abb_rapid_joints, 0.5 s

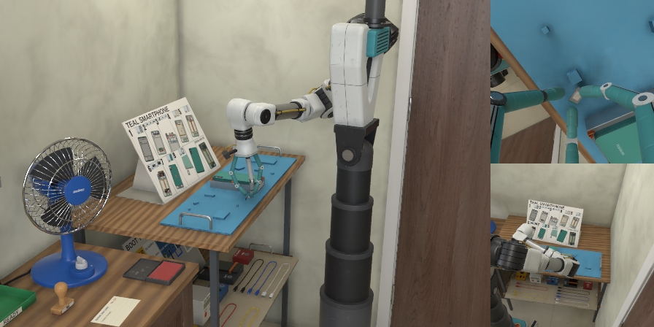R joints 37 33 -73 119 45 -105 128, 388 -109 30, -5 -15 -99, 62 -78 9, 21, tips 0 -17 199, 15 9 200, -15 8 200. Torso joints 500. Base. Camera -507 1681 809, 43 -84 -32, -89 -46 1
MoveAbsJ [36.7,33.5,-73.3,119.3,45.0,-105.1,128.4], vmax, fine, tool0;
g_MoveTo 21.3;
Set_thumb [0.0,-16.7,198.9];
Set_index [15.1,8.6,199.7];
Set_middle [-14.8,8.3,199.8];
Set_torso [499.6];
Set_base [0.0,0.0,0.0];

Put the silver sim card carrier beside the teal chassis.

MoveAbsJ [39.5,36.1,-74.9,122.1,48.0,-102.9,113.1], vmax, fine, tool0;
g_MoveTo 22.4;
Set_thumb [0.0,-17.7,199.9];
Set_index [15.4,8.9,199.8];
Set_middle [-15.2,8.4,199.9];
Set_base [-0.1,-0.1,0.0];
